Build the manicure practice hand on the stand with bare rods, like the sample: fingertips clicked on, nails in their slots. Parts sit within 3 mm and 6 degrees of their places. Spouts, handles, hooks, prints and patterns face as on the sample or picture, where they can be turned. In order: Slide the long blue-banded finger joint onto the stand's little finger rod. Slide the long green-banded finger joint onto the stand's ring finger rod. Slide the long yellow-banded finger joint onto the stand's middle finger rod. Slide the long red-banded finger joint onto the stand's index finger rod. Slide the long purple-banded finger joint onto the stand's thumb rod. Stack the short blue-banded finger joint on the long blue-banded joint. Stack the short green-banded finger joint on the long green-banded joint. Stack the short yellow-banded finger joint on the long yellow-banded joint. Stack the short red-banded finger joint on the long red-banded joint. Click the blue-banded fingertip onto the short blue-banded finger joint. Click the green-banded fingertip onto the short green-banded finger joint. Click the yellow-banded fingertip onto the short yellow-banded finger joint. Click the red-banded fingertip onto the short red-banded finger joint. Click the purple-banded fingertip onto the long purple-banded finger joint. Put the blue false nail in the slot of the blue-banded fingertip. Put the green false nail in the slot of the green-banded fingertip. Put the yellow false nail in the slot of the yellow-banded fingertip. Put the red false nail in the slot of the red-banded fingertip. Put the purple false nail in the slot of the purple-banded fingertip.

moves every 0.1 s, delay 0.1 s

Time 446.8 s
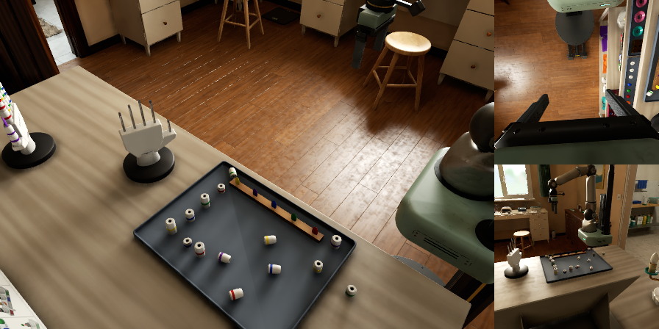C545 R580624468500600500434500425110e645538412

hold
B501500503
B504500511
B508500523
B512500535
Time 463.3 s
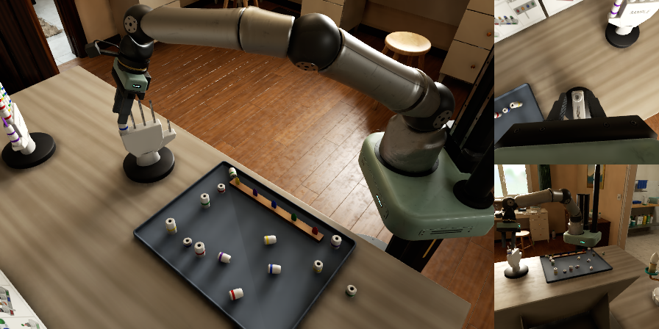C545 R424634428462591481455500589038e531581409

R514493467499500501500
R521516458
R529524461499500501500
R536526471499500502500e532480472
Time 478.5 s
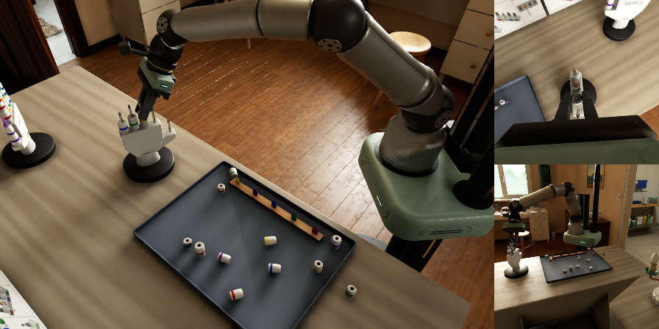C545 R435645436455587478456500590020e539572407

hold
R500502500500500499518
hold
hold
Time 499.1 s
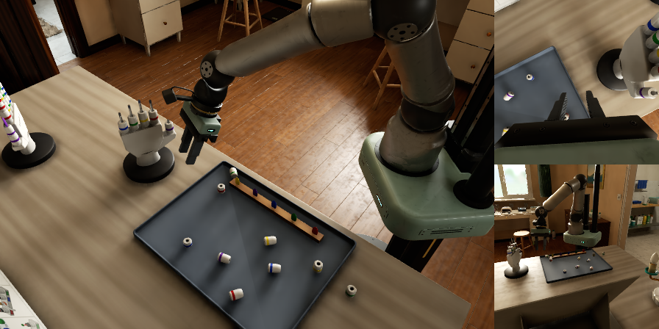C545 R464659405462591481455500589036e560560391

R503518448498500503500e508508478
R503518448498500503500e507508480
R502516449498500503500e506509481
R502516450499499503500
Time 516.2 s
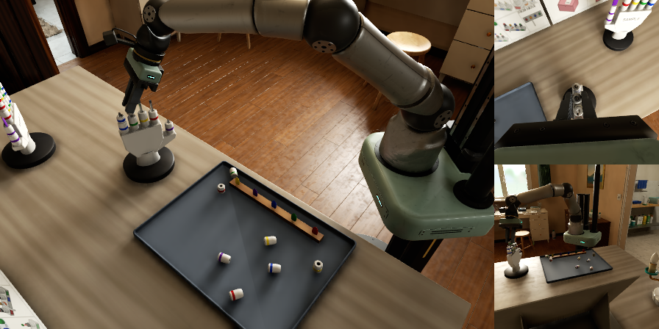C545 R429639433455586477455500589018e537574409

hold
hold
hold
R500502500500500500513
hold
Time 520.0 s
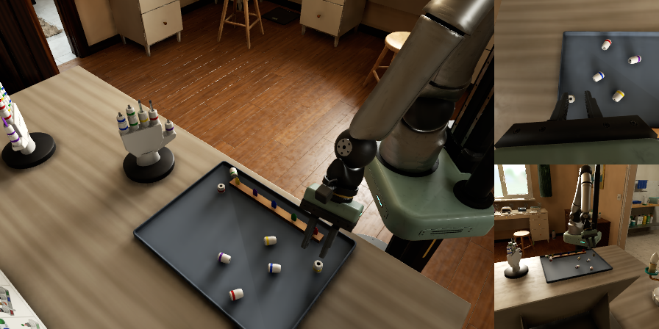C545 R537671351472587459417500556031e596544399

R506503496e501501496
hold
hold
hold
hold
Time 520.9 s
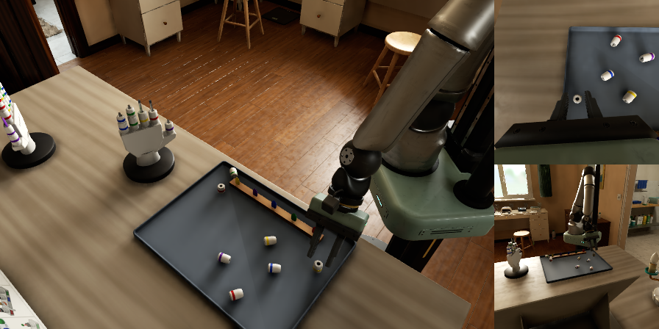C545 R538678351473587458416500555031e595547391

R500517500
R500511500
R500505500
hold
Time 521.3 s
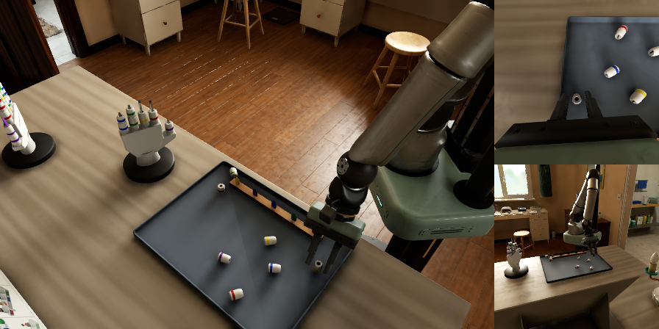C545 R538682351473587458416500555031e594551383

hold
R500500500500500500470
hold
hold
hold
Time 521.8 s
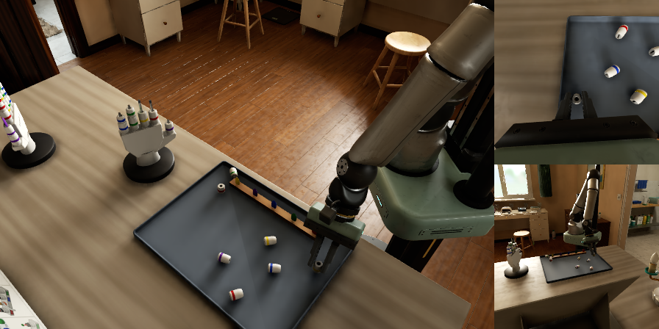C545 R538682350473587458416500555018e594551383

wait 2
R499498500
R499491501
R496482503500501500500
R485478513500503500500
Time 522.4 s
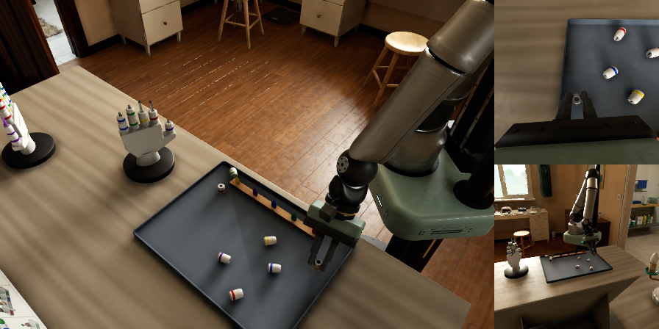C545 R536677352472586458417500556018e594548389

R472477522500504500500
R464479528500505500500
R462480530500505500500
R461481531500505500500
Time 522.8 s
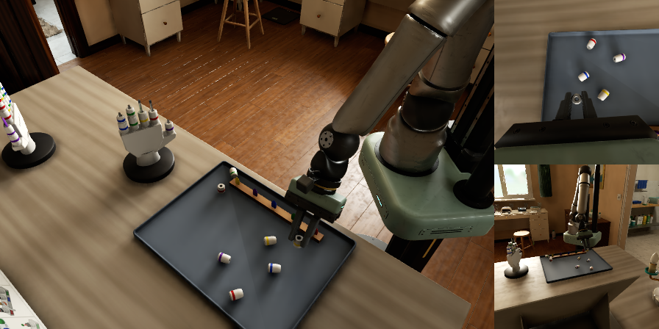C545 R523669363470586460421500561018e590544402

R461482531501506500500e495499508
R462482530501506500500e496501502
R462481530500505500500
R461481531500505500500
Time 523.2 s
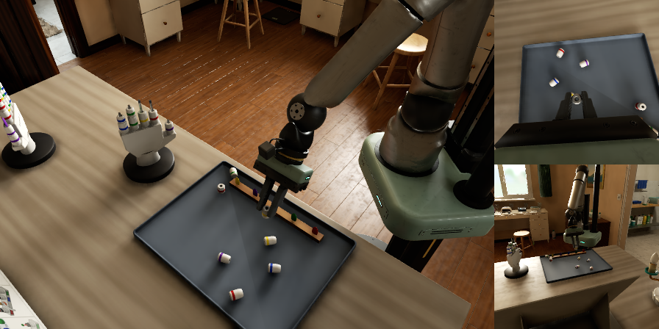C545 R506660377467587463426500567018e587544404

R461482531500506500500
R461482530500506501500
R461482530500506501500
R462482530500506500500
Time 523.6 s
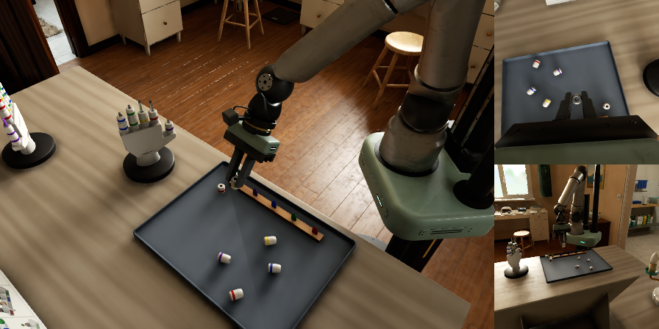C545 R487651392463586466433500574018e581546403

R462481530500505500500
R461481531500505500500
R461482531500506500500e477512493
R462482530500506501500e476513494
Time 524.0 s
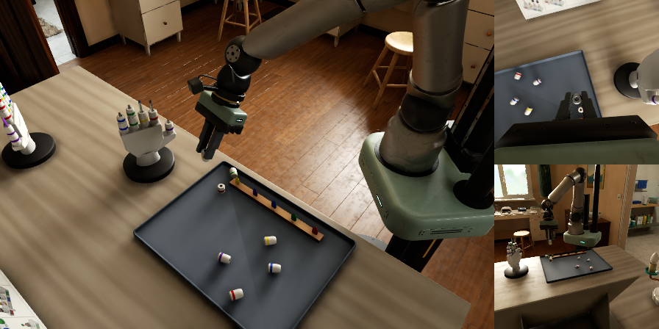C545 R472644405461587469439501579018e572550401

R462481530500505501500
R461481531500506500500
R461482530500506500500
R462482530500505501500
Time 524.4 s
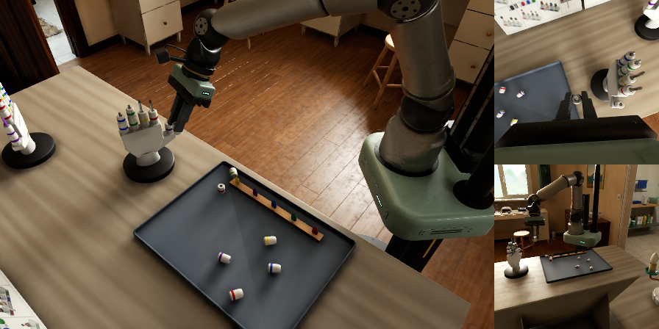C545 R453635420458587473447501585018e559557402

R462481530500505501500
R463482529500506501500
R465483527500506500500
R474487521500504500500
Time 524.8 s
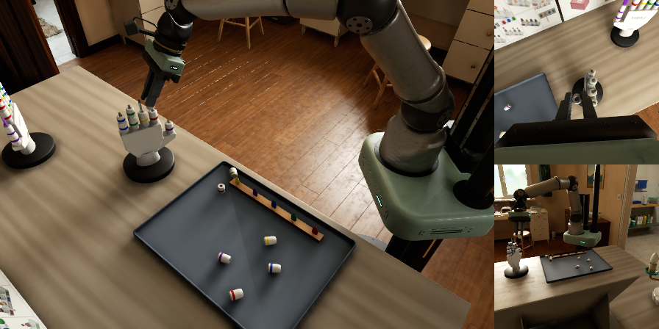C545 R439628432456587476453501588018e546565407

R483492514500502501500
R492496506
hold
R500500500
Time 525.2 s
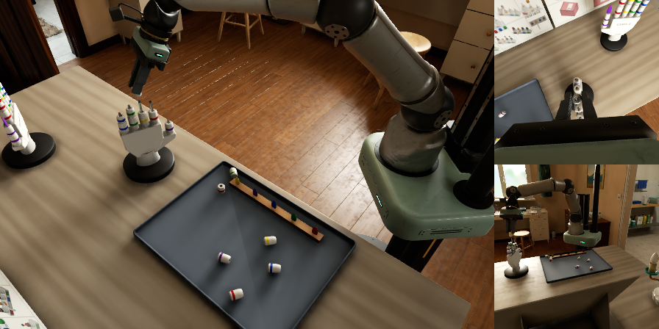C545 R435626435455586477455500589018e542567410

hold
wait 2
R500504500
R500508500
R500510500
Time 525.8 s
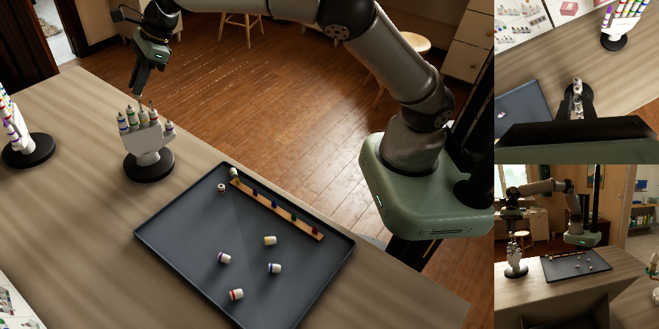C545 R435627435455586477455500589018e542568410

R500511500
R500519500e496505495
R500526500
R500520500
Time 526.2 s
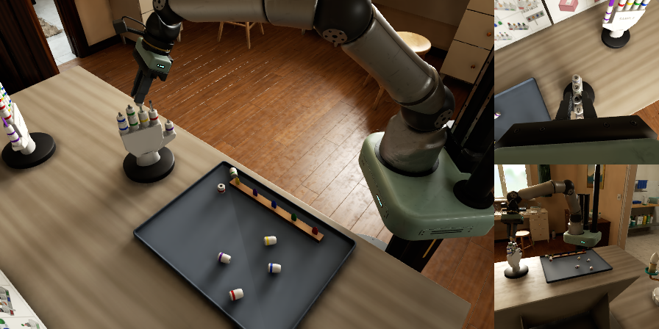C545 R435637436455586477455500589018e541570409

R500510500
R500503500
hold
hold
R500501500500500500518
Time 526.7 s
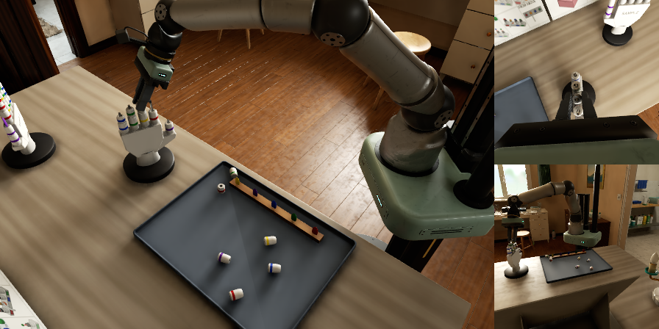C545 R435638436455586477455500589018e540570409

hold
R500501500
hold
hold
hold
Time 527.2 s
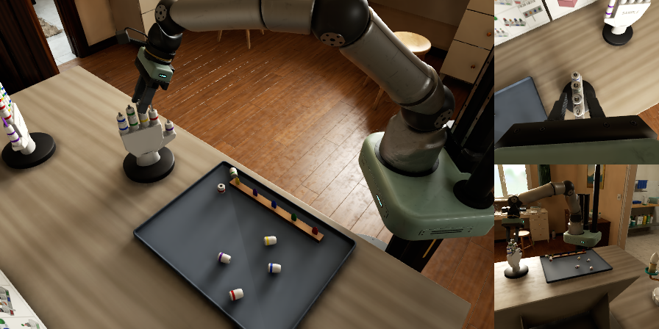C545 R435638435455586477455500589036e540570409

R501496501
R503488502
R512490507
R526502515
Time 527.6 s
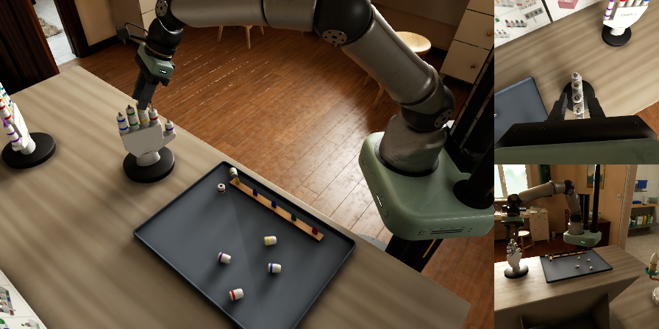C545 R439635438455586477455500589036e542568409

R536512519
R540517518e519483501
R540521510e519485499
R539525498
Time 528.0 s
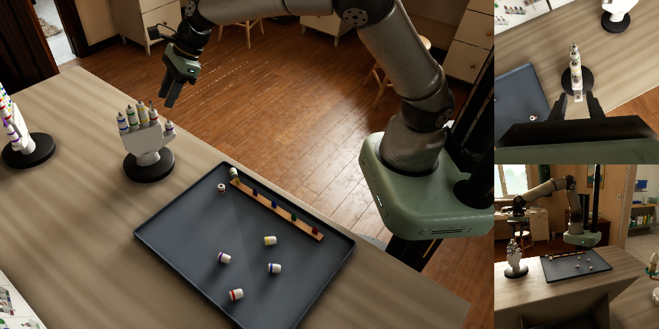C545 R454642444455586477455500589036e551560410

R535527485
R529527473
R525526467501500499500
R523525466
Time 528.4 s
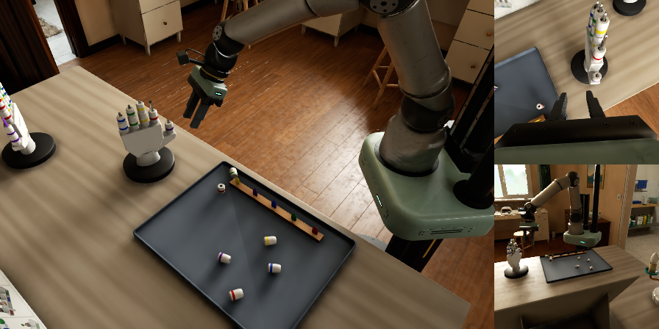C545 R467654433455586477455500589036e559555407

R523526465
R523526465
R523525466e508499488
R521524468e506501488
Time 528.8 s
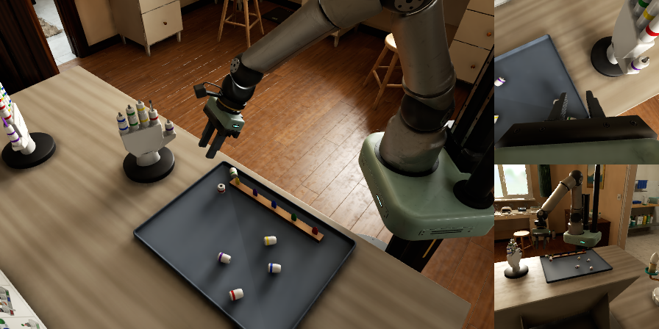C545 R477665418455586478455500589036e564553402

R518520473
R513514481
R507508489
hold
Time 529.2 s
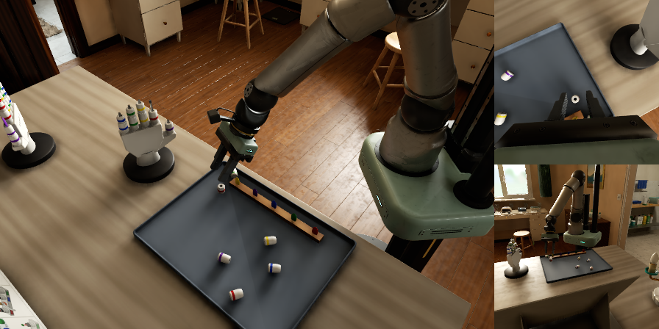C545 R483672408455587478455500589036e566554399

hold
R500500501
hold
hold
R500506500
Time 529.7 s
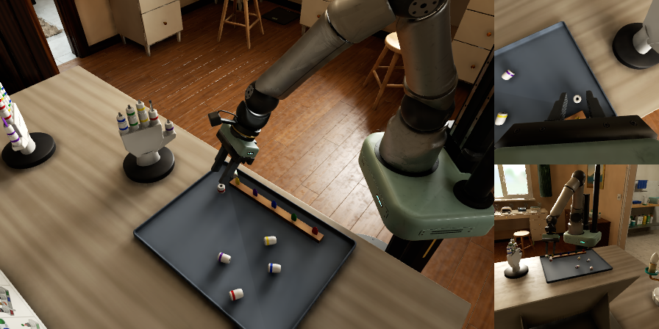C545 R483672408455587478455500589036e565554399

R500514500
R500521500
R501523500
R500519501
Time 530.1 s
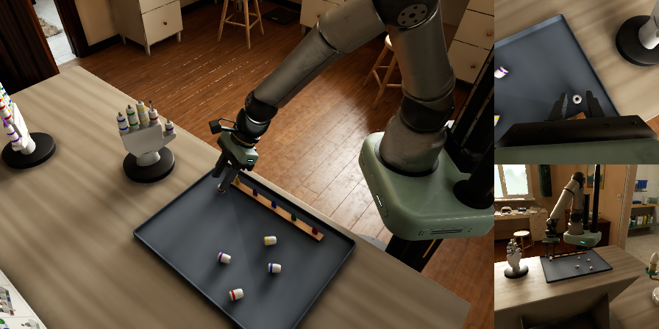C545 R483680409455587478455500589036e560558397

R500513500
hold
hold
R500500500
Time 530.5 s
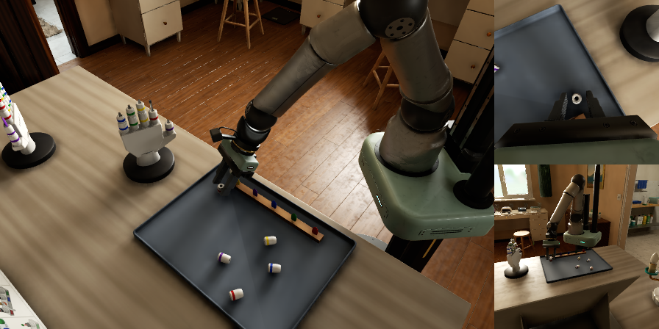C545 R483683408455587478455500589036e557560396

hold
R500500500500500500464
hold
hold
hold
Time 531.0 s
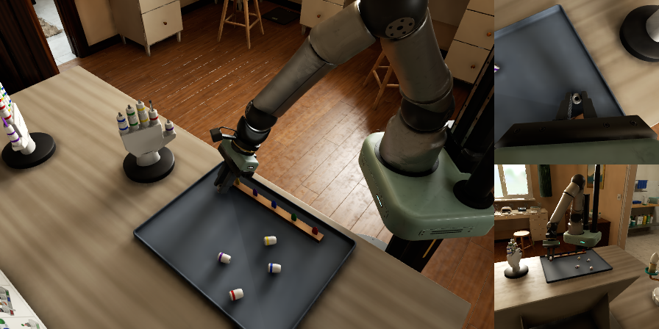C545 R483683408455587478455500589017e557560396

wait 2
R500499500
R499490501
R497479502e513489507
R489468507e515487510
R481460512e513488511
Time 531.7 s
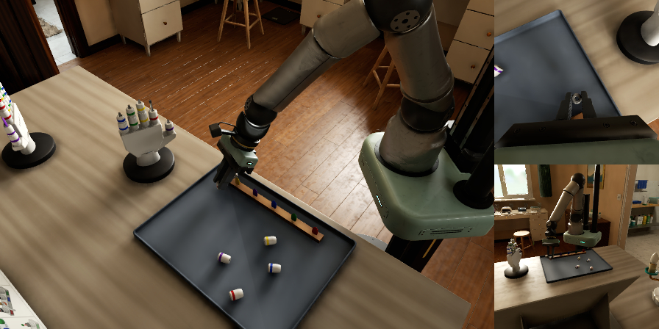C545 R482677409455587478455500589017e562556399

R476457517
R473457518
R472458518
R473457518
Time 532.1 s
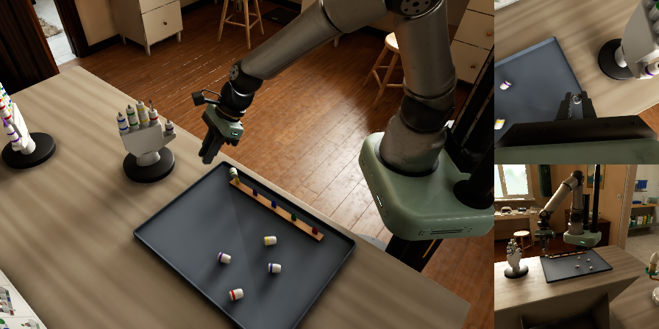C545 R471658417455587478455500589017e564553402

R473457518
R472458519
R471460520e486507503
R469464521e480511504
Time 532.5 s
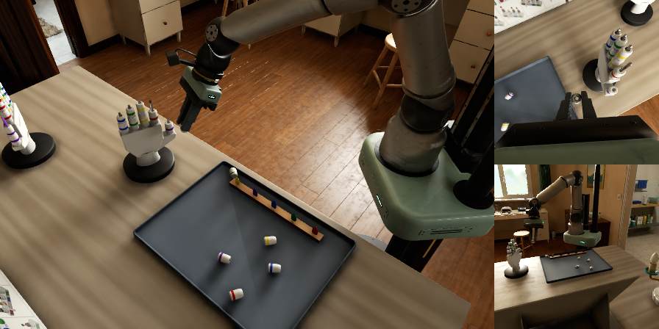C545 R459639425455587478455500589017e561555404

R465473523
R463484525
R469493520
R480499513
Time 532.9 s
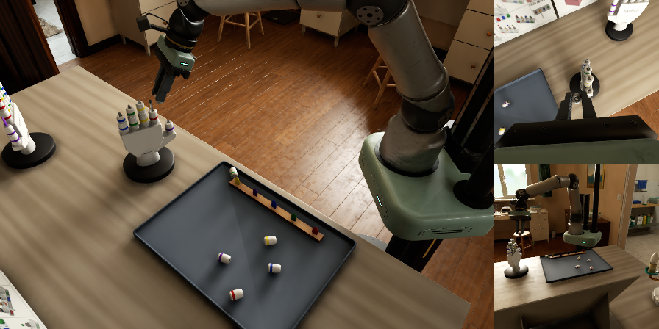C545 R444629436456587478455500589017e548562409

R491500506
R497500502
hold
R500500500
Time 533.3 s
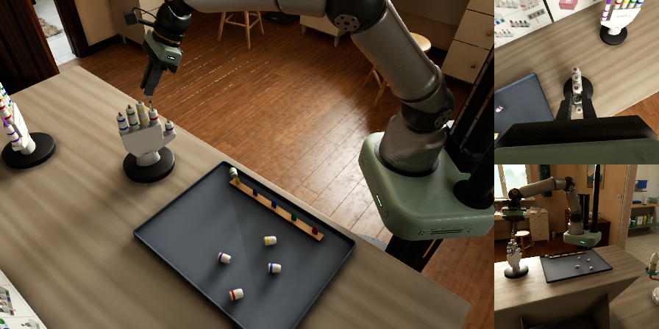C545 R441629439455587478455500589017e546564410

hold
hold
R500504500
R501509500
R500510500
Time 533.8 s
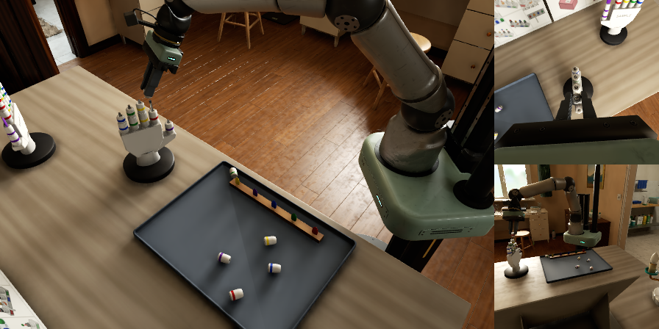C545 R441631439455587478455500589017e546564410

R500510500
R500517500
R500522500
R500518500
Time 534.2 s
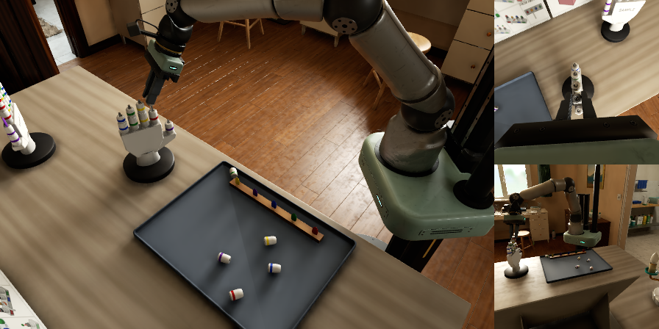C545 R441638439455587478455500589017e544566410

R500509500
R500503500
hold
hold
R500501500500500499517
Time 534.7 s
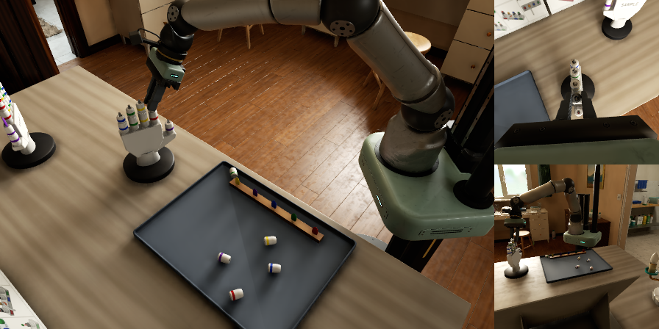C545 R441640439455586478455500589017e544566410

hold
hold
hold
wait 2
R500495500
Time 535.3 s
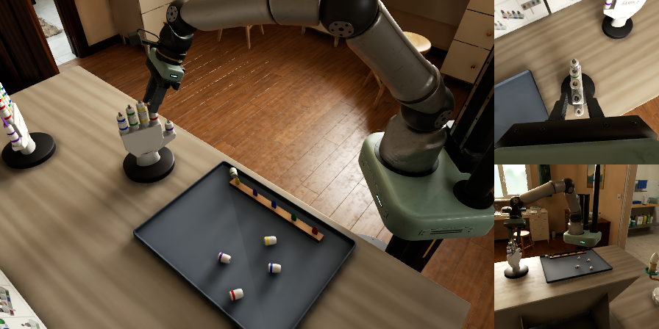C545 R441640439456587478455500589034e544566410

R500486500
R504478496500497499500e506495498
R511473489502491496500
R519482479505484493500
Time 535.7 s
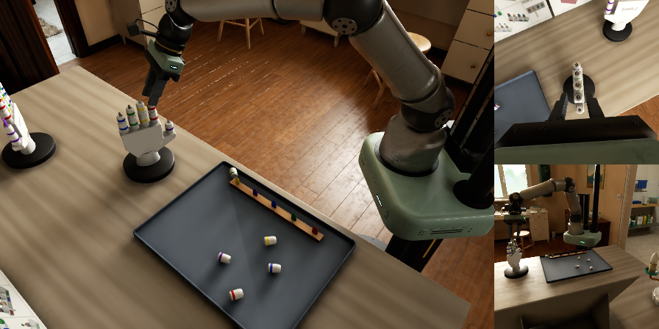C545 R443631436459588476449500586034e546564409

R528501472507477491500
R532515468509473490500
R533519467511472490500
R533519467512472491500
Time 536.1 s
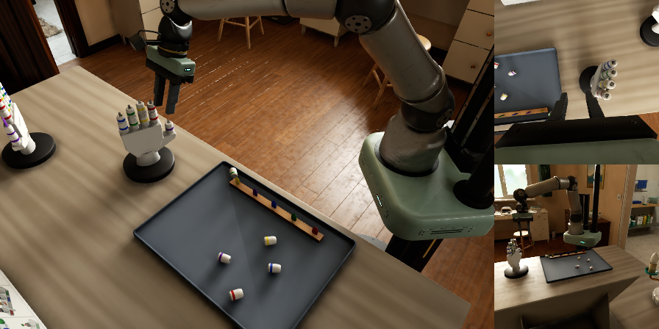C545 R456635423482596477421499561034e550563404

R533519469513472492500
R532518470513472494500e515499475
R531518470513472496500
R530518470514472497500
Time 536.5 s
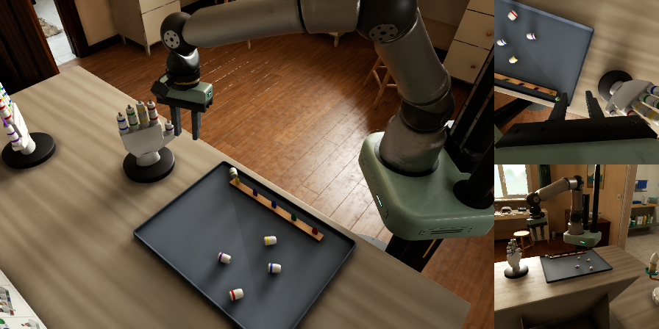C545 R470644409498600493402499522034e557561394

R529517470515472498500
R528517469515472500500
R528517469514472502500
R527516470514472504500
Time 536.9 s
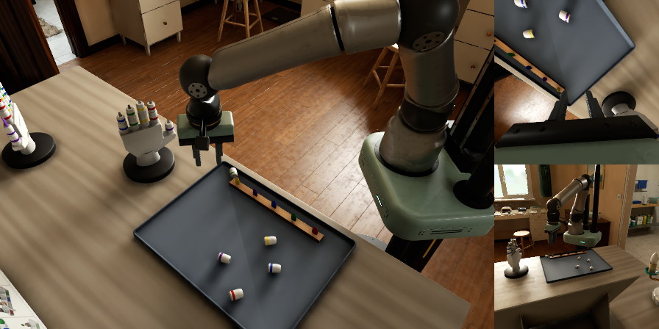C545 R484652393495598517404499473034e568559384

R526516470514473505500
R526517469513473506500
R526517468512472507500
R525515467511472509500
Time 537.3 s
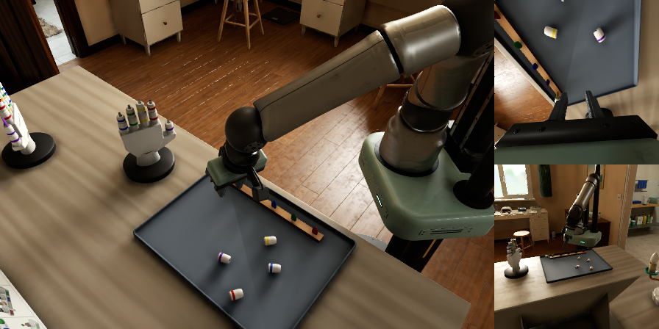C545 R494659381478593529421500439034e584558376

R524515466510472510500
R524516466509472511500
R525516465507472512500
R524515465506473513500
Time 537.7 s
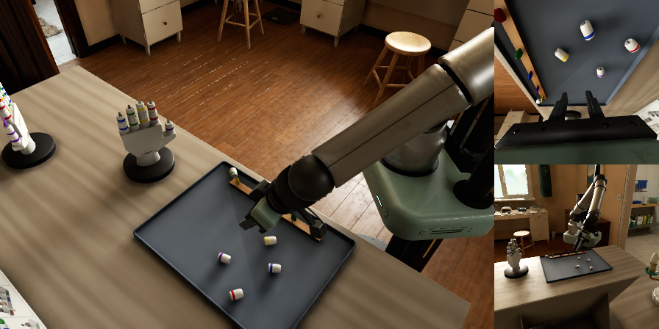C545 R504666366451583526454500411034e602560368

R523514466505474513500
R520512470503478511500
R515508478501484508500
R508505488500490505500
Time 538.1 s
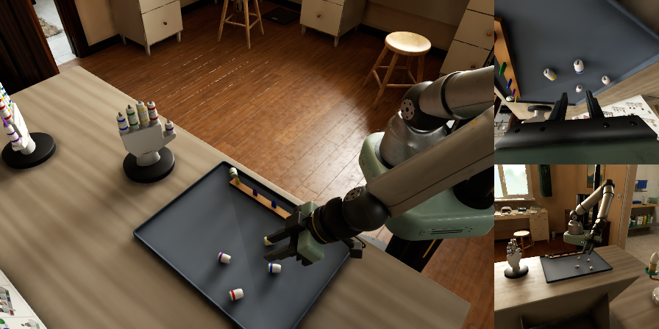C545 R513671353432572510486500401034e620569359

R503502495
hold
hold
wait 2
R501508501
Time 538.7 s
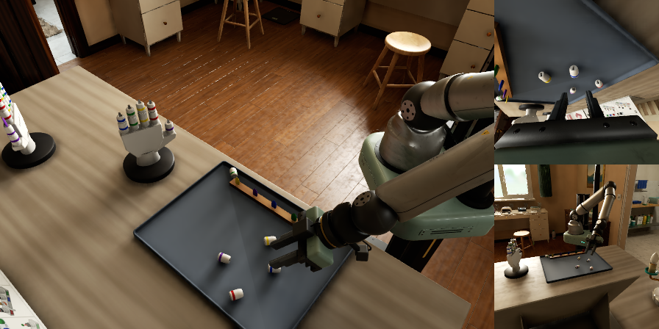C545 R513671352430571508489500401034e622571358

R502516501
R502523500
R501527500
R501523500
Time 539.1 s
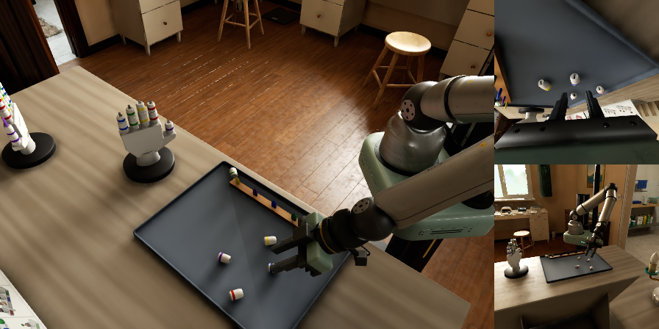C545 R514681352430571508489500401034e622578352

R501515500
R500507501
hold
R500500500
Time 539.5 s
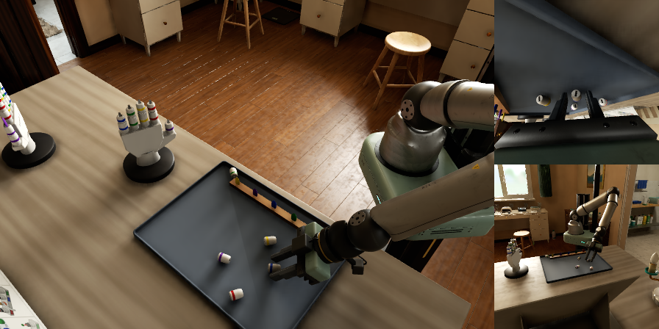C545 R514685352430571508489500401034e621581350

hold
hold
R500500500500499500466
hold
hold
